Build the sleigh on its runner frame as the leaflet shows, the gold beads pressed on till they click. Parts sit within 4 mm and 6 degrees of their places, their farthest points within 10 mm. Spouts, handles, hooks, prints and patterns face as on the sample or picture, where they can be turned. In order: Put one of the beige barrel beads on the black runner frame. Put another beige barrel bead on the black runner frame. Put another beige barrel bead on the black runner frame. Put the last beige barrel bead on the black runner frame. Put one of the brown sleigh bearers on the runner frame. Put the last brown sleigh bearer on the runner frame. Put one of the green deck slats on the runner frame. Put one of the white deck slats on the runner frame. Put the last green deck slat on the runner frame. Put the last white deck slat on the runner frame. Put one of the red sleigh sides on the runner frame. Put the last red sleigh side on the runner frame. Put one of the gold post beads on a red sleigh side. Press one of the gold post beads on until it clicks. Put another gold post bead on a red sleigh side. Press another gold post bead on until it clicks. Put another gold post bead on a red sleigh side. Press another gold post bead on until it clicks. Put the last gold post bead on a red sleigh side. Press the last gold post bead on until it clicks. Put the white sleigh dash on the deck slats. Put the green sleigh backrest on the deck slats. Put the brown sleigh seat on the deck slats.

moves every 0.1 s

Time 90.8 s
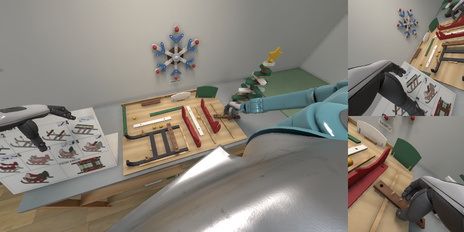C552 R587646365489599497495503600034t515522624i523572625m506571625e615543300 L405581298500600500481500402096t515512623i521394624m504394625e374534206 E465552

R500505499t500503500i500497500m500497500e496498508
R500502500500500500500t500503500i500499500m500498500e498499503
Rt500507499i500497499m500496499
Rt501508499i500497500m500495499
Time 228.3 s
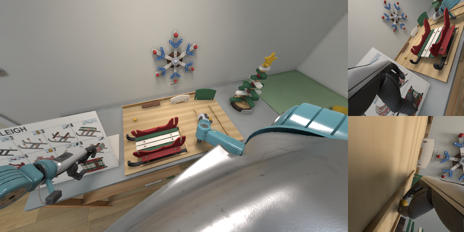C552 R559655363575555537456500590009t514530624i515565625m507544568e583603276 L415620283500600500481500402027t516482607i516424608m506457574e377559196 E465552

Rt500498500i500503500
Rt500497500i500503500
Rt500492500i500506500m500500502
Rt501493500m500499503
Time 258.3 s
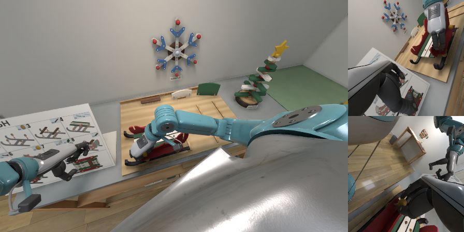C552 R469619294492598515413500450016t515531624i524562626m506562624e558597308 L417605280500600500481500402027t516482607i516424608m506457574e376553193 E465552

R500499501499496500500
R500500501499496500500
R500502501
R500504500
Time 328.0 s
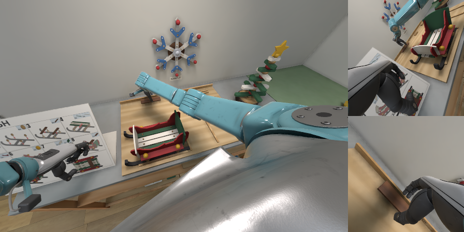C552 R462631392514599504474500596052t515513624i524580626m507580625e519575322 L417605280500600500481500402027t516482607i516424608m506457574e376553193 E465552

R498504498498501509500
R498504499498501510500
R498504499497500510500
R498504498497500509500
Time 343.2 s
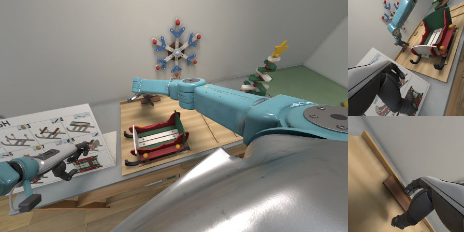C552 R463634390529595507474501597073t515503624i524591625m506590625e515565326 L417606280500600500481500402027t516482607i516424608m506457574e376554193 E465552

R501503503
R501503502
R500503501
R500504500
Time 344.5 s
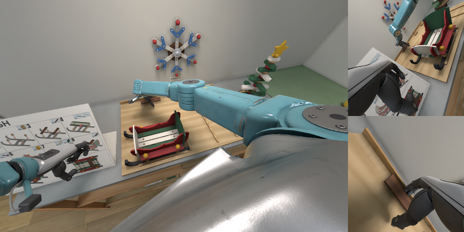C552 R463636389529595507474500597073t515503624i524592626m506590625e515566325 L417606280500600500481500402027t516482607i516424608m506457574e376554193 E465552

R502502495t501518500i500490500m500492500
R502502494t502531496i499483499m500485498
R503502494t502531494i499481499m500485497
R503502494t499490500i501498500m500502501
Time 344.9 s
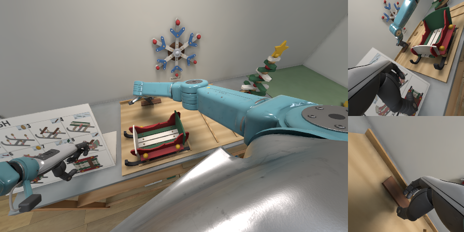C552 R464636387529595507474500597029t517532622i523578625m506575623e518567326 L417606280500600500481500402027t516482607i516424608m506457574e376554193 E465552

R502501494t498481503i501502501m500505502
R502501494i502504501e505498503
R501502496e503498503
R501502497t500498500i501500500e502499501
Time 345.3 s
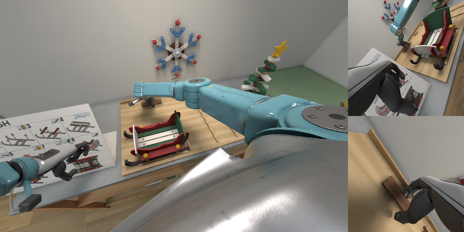C552 R465636385529595507474500597052t515515625i524582626m507580625e520567328 L417606280500600500481500402027t516482607i516424608m506457574e376554193 E465552

R501502497
hold
Ri501497500
hold
Ri501496499
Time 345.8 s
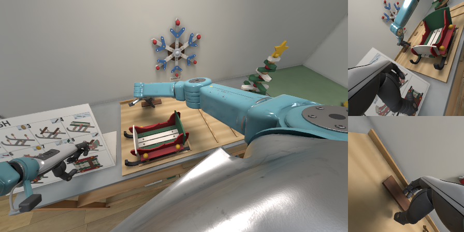C552 R465636385529595507475500597053t515514625i524583626m507580625e521567328 L417606280500600500481500402027t516482607i516424608m506457574e376554193 E465552

Ri500495499
R499500500
R499497502499500501500t500502500i500499500m500498500
R498495505498500506500t501507499i499497500m500497499
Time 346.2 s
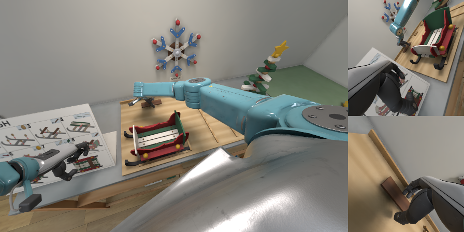C552 R465636385528596507474501597051t515514625i524579625m507580625e521566328 L417606280500600500481500402027t516482607i516424608m506457574e376554193 E465552

R498496506497500511500t501516498i499493500m500493499
R498498506497500514500t502523495i499489499m500489498
R498500506497500515500t499495501i500501501m500501501
R498500506497501513500t499487502
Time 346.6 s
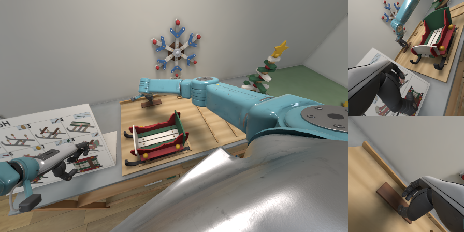C552 R463635387513599503474500597025t516532622i523571624m506571624e528567330 L417606280500600500481500402027t516482607i516424608m506457574e376554193 E465552

R499501505497501510500
R499501503498500506500
Rm500501500
hold
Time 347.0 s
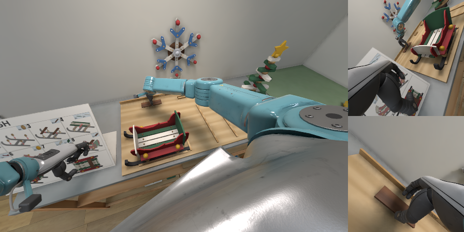C552 R462635389500600500475500597047t515516625i524577626m507577625e531568331 L417606280500600500481500402027t516482607i516424608m506457574e376554193 E465552

hold
hold
R500501498500499501500
R499503496501498501500
R499505497501498500500
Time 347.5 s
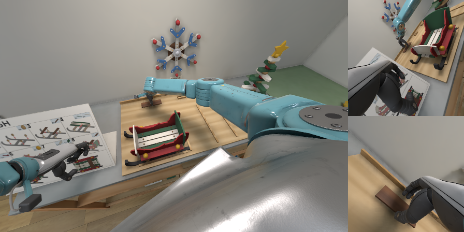C552 R462635388500600500474500596047t515516625i524577626m507578625e532568331 L417606280500600500481500402027t516482607i516424608m506457574e376554193 E465552

R499506499500499500500
R499506500
R500507500t500502500i500499500
R501506500t500501500m500499500
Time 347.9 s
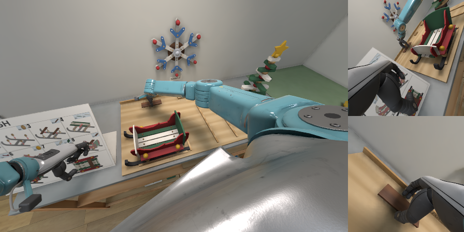C552 R462638388500600500473500596047t515516625i524577626m507578625e531569330 L417606280500600500481500402027t516482607i516424608m506457574e376554193 E465552

R500504500t500501500
hold
hold
Rt500503500i500496500m500497500
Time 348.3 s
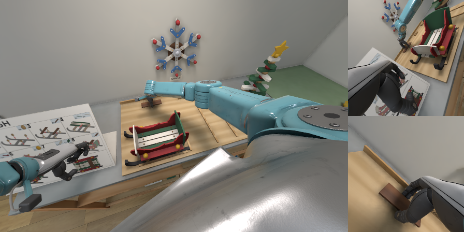C552 R462639388500600500473500596045t515517625i524577626m507577625e531570330 L417606280500600500481500402027t516482607i516424608m506457574e376554193 E465552

Rt500505500i500494500m500495500
Rt500505500i500493500m500495500
Rt500505500i500494500m500495500
Rt500501500i500497500m500499500
Rt501507499i500496499m500498499
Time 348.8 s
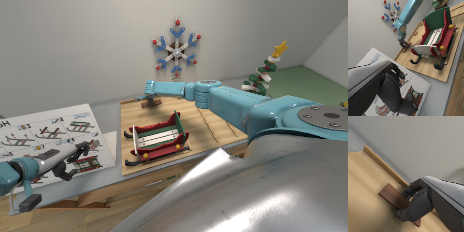C552 R462639388500600500473500596037t515519625i524571626m507572626e531570330 L417606280500600500481500402027t516482607i516424608m506457574e376554193 E465552

Rt501514497i499493498m500495498
Rt501518496i499491498m500493498
Ri499491498
Rt502517496i499490498m499492498
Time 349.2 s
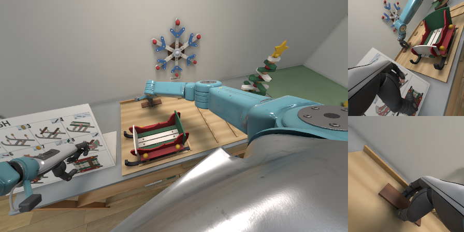C552 R462639388500600500473500596035t515521624i524571626m507572625e531570330 L417606280500600500481500402027t516482607i516424608m506457574e376554193 E465552

hold
hold
R503487494500496500500
R506474487500491500500
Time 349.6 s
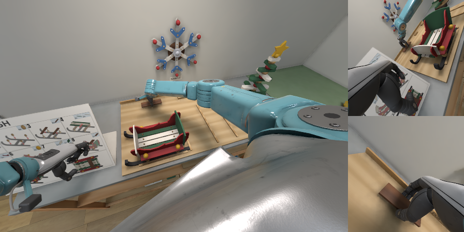C552 R463636386500600500469499595035t515521624i524571626m506571625e533569330 L417606280501600500481500402027t516482607i516424608m506457574e376554193 E465552

R510470480500486500500e537486513
R512472474500483500500
R513476470499481500500
R512478470499480500500
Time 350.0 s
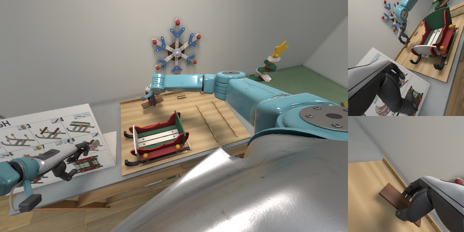C552 R468624375499600501446499584035t515521624i524571626m506571625e549564335 L417606280501600500481500402027t516482607i516424608m506457574e376554193 E465552

R512480470499479500500
R513481470499480500500
R513482471499480499500
R512483471499480500500
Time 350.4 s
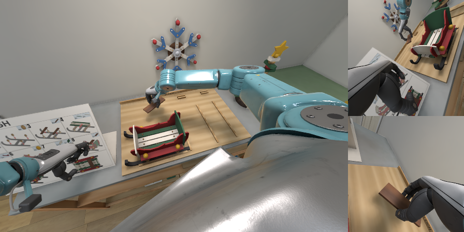C552 R473616362500600500424500565035t515521624i524571626m506571625e562559335 L417606280501600500481500402027t516482607i516424608m506457574e376554193 E465552

R512484470499480500500
R513485470500480500500e522485499
R513485471500480500500
R513486471499480500500
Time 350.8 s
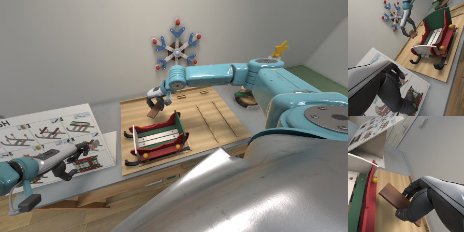C552 R478609350499600501408499540035t515521624i524571626m506571625e572553334 L417606280501600500481500402027t516482607i516424608m506457574e376553193 E465552

R513487471499480499500
R512488471499480499500
R512489471499481500500
R513491471499481500500
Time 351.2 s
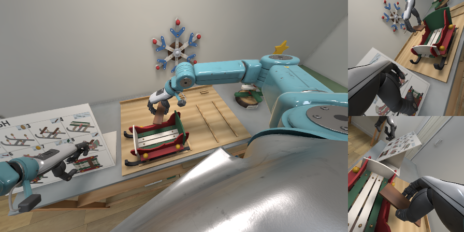C552 R484605337500600500401500512035t515521624i524571626m506571625e579550332 L417606280500600500481500402027t516482607i516424608m506457574e376553193 E465552

R513493471500480500500
R512496471500480500500
R512502471499480500500
R512508472499482499500
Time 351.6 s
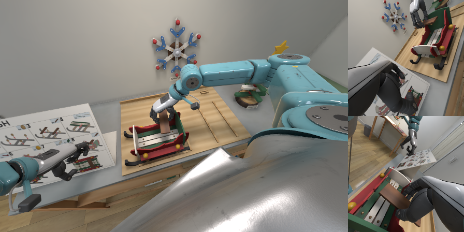C552 R489604324500600500402500482035t515521624i524571626m506571625e584548331 L417606280500600500481500402027t516482607i516424608m506457574e376553193 E465552

R509517479500487499500
R505521488500492500500
R502515495499496500500
hold
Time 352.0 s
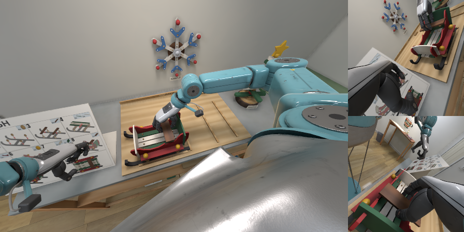C552 R491611320500600499404500472035t515521624i524571626m506571625e584551330 L417606280500600500481500402027t516482607i516424608m506457574e376553193 E465552

R500501500
hold
R500500500
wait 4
R500500501
hold
hold
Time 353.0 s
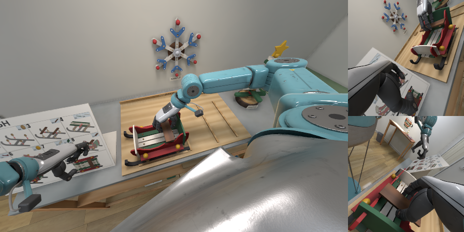C552 R491611320500600499404500472035t515521624i524571626m506571625e584551330 L417606280500600500481500402027t516482607i516424608m506457574e376553193 E465552

hold
R499500500
R499500500500501502500
R499501500
R500504500
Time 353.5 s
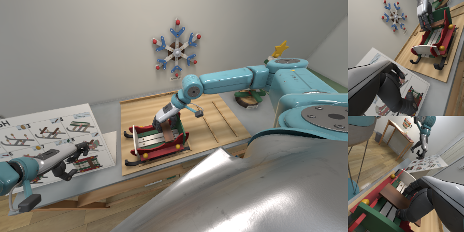C552 R491611320498600499404498473035t515521624i524571626m506571625e585551329 L417606280500600500481500402027t516482607i516424608m506457574e376553193 E465552

R500506500
R500506500
R500506500
R500506500
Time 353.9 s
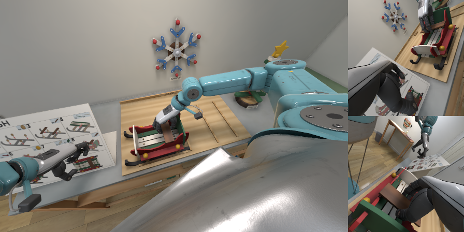C552 R491614320498600499404498473035t515521624i524571626m506571625e584552329 L417606280500600500481500402027t516482607i516424608m506457574e376553193 E465552

R500505500
R500505500
R500506500
R500506500
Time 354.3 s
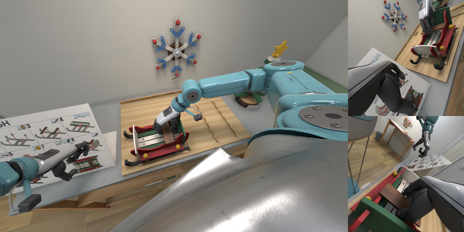C552 R491616320498600499404498473035t515521624i524571626m506571625e584553329 L417606280500600500481500402027t516482607i516424608m506457574e376553193 E465552

R500506500e499499501
R500506500t501517496i498489497m500493498
R500504500
R500500500
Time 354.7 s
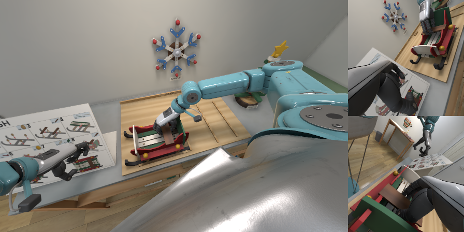C552 R491617320498600500404498473035t515521624i523570626m506571625e583553330 L417606280500600500481500402027t516482607i516424608m506457574e376553193 E465552

hold
hold
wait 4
R501500500
R501499499
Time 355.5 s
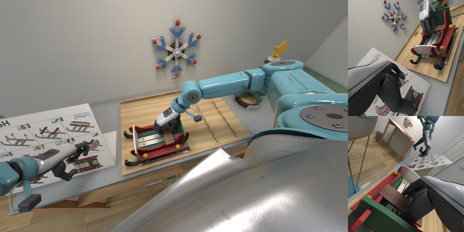C552 R491617320499600500404498473035t515521624i523570626m506571625e584553330 L417606280500600500481500402027t516482607i516424608m506457574e376553193 E465552

hold
R500500499
R500501499499500500500
R500502500498500500500
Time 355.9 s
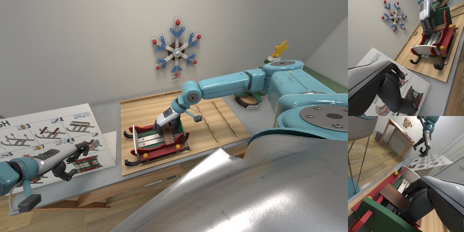C552 R491617319499600499404498473035t515521624i523570626m506571625e584553329 L417606280500600500481500402027t516482607i516424608m506457574e376553193 E465552

R500502500
R500502500499500500500
R500502500499500500500
R500502501499500500500
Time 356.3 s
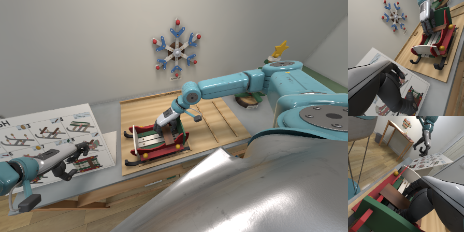C552 R491618319499600497404498473035t515521624i523570626m506571625e584553329 L417606280500600500481500402027t516482607i516424608m506457574e376553193 E465552

R500502500499500500500
R500501500
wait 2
Rt500509499i500494499m500496499
R500500500t500501500i500499500m500499500
Rt500499500i500501500m500501500
Rt500499500i500502500m500502500
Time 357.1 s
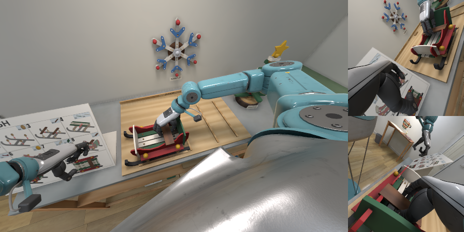C552 R491618319499600496404498473038t515519624i523571626m506572625e583553330 L417606280500600500481500402027t516482607i516424608m506457574e376553193 E465552

Rt500498500i500502500m500502500
Rt500498500i500502500m500503500
Rt500496500i500505500m500504500
Rt500498500m500504500
hold
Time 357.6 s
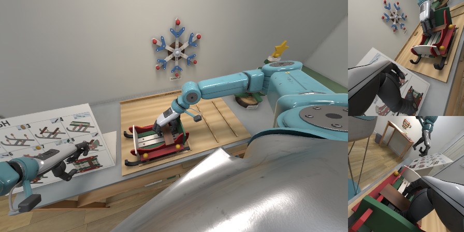C552 R491618319499600496404498473046t515516624i523577626m506577625e584553329 L417606280500600500481500402027t516482607i516424608m506457574e376553193 E465552

hold
hold
R500499500
R500498500
R500497500
